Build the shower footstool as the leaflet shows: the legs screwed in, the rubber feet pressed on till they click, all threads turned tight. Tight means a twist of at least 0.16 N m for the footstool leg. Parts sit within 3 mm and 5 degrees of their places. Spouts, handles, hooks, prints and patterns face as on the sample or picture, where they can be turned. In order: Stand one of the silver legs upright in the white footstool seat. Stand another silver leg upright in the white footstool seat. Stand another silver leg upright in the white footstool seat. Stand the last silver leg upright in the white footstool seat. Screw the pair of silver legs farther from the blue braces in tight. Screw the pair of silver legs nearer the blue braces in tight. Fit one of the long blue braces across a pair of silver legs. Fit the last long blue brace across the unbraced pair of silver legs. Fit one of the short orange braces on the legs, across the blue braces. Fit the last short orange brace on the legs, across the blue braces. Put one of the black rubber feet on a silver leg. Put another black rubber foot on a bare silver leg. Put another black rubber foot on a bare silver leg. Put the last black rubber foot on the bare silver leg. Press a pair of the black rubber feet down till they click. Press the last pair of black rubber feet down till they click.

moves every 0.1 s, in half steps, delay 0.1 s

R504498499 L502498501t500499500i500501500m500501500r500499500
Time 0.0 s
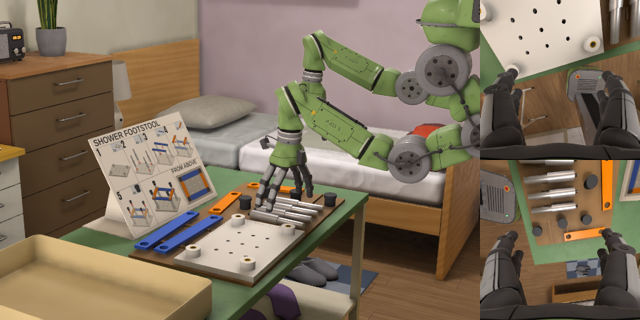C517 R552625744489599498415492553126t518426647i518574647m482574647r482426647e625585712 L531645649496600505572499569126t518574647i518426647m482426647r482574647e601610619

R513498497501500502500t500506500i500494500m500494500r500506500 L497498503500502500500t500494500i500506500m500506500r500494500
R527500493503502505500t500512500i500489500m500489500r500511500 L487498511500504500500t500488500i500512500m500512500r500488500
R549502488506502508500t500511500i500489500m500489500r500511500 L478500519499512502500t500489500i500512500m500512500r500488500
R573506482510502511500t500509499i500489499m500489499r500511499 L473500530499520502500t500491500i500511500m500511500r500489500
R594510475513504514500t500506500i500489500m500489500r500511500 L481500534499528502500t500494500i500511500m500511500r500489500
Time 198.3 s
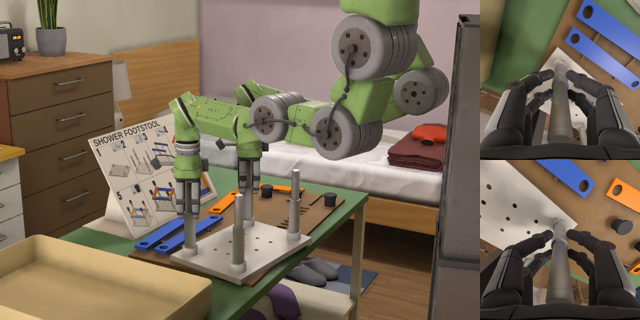C517 R509652691500600500493499600018t518483646i518517646m482517646r482484647e574591648 L472651642500600500499500600016t518515646i518484647m482484647r482516647e523578585

Rt500504500i500496500r500505500 Lt500495500i500505500m500505500r500495500
Rt500504500i500496500m500495500r500505500 Lt500495500i500505500m500505500r500495500
Rt500504500i500496500m500495500r500505500 Lt500495500i500505500m500501500r500499500
Rt500504500i500496500m500495500r500505500 Lt500495500i500505500
R501498498500502500500t500504500i500495500m500495500r500505500 L501500498501504502500t500495500i500505500
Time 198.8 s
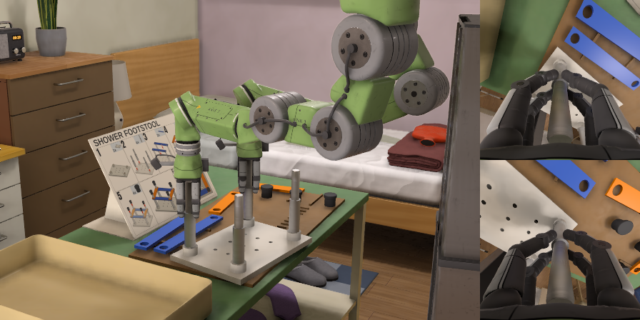C517 R509652691500600500493500600008t518488646i518512647m482511647r482490647e574591648 L472651642500600500499500600002t518509647i518491647m482488647r482513647e523578585

R501498498500516500500t500505500i500501500m500495500r500505500 L501500498501516502500t500499500i500502500m500504499r500497499
R502500499500536500500t500501500i500499500m500499500r500503499 L502500499500534500500t500493496i500512494m500515494r500485494
R502500499500564500500t500508496i500487494m500487494r500513493 L501500496500564500500t500486491i500521487m500524488r500476488
R501500498500590500500t500516491i500474487m500476486r500524486 L501500498500590500500t500485492i500522488m500523488r500476488
R501500498500602500500t500522487i500468481m500469480r500530480 L501498498500602500500t500484492i500523487m500523488r500476488
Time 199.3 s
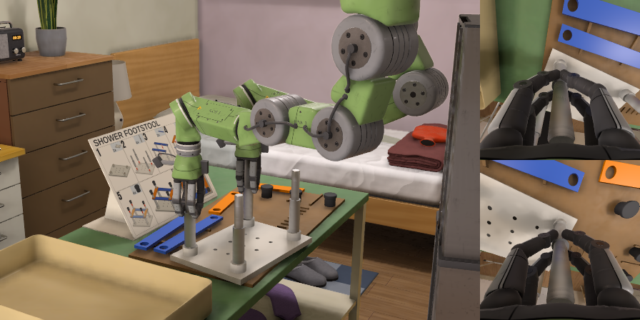C517 R509652690500600500519500598004t519491647i518511647m482509647r482493647e574593648 L472652642500600500525500597000t519505646i518494646m482492646r482509646e524580585

R501498498500604500500r500530481 L501496498500604500500t500483491i500525485m500524486r500474486
R501496498500604500500m500471482 L501498498499604502500t499481489i500528483m500527484r500472484
R501496496500604500500t499517490 L501498498499604502500t499480488i500529481m500528483r500471482
R501496496500604500500 L501496498500604500500r500472483
R501496498500604500500 L501496498500604500500
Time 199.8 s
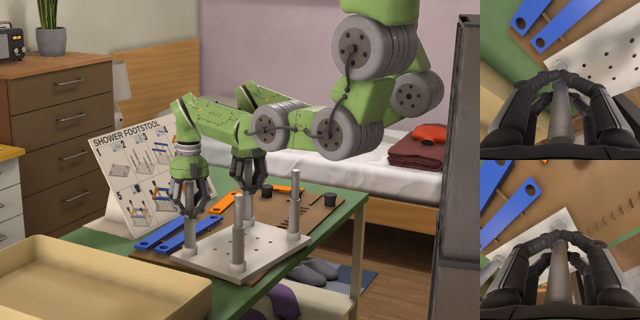C517 R509653691500600500591500541000t519495644i518506645m482506645r482495645e573597648 L472652642499600500593501536000t519504645i518494646m482495645r482507645e524583585

R501496498500604500500 L501496498500606500500
R501496498500604500500 L501496496500604500500
R502496499501606498500 L501496496500604500500
R502496499501604498500e495508503 L503496497500604500500e498516501
R502496499502604501500 L501498496499604502500
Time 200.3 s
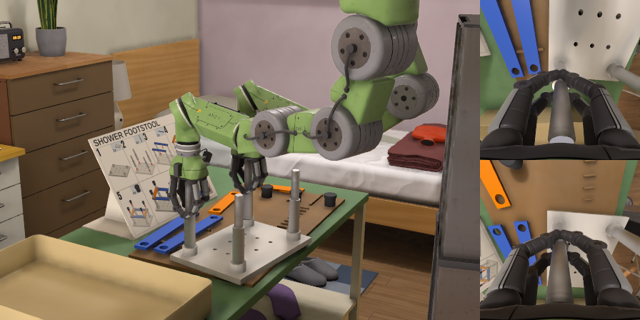C517 R509653691500600500581500441000t519495644i518506645m482506645r482495645e573601648 L472652642500600501577500436000t520504645i518494646m482496644r482507645e524586584

R502496499502604501500 L501498496499604502500
R502496499500604500500 L501496496498604499500
R502496499500604500500 L501496496498604499500
R502496499501604498500 L499498496499604502500
R502496499501600498500 L500498494499600502500
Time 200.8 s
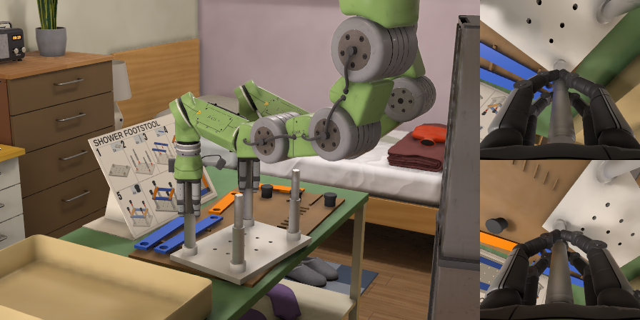C517 R509653691499600500507500400000t519495644i518506645m482506645r482495645e573605648 L472652642501600500502500400000t520504645i518494646m482495645r482506645e524589585

R502498499500578500500 L500498494499578502500
R502498499500552500500 L500500494500552500500
R504498499500526500500 L500500494500526500500
L500498494
hold
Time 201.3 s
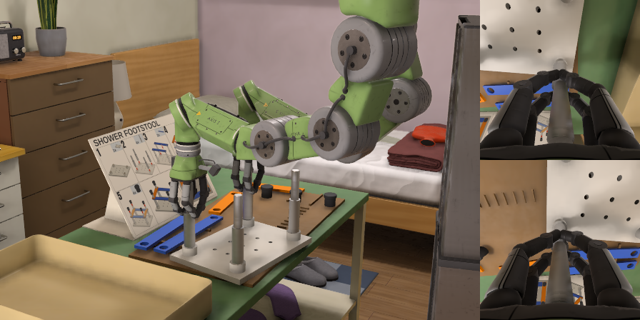C517 R509653691500600500448500414000t519496644i518506645m482506645r482495645e572608649 L472652642500600501443501418000t520504645i518494646m482495645r482506645e524591585

hold
R502498499501522498500t499524484i500463472m500462471r500539470 L500498494499522502500t499473482i500539471m500536473r500463473
R502498499501546498500t499526482i500461469m500460468r500541467 L500498494499546502500t499472480i500541468m500538470r500461470
R503498497500550500500t499526482i500460469 L500498494500550500500t499472480i500542467m500539469r500461469
R503498497500540500500 L500498494500540500500r500461469
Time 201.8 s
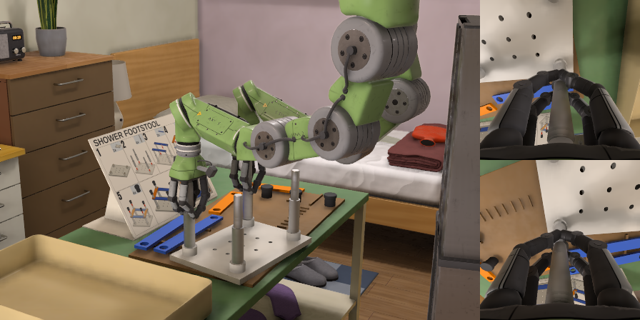C517 R509653691500600500435500424000t520496644i518506645m482506645r482496645e572608649 L472652642500600500430500428000t520503645i518494646m482495645r482505645e524591585

R503498497500522500500m500460468 L500498494499522502500
R503498497500508500500 L501498496499508502500
hold
hold
R503498497500522500500 L500498494500522500500
